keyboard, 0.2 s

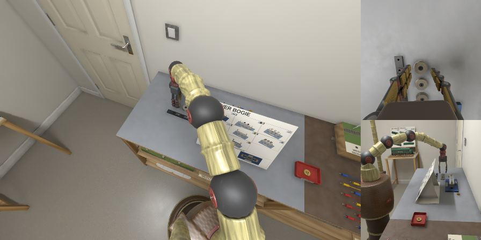R -16 835 617, 1 100 -1, 40 0 92, 58. Base. Camera 884, 0 87 49, 100 0 0

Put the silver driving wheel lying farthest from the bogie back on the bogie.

> a1 f1
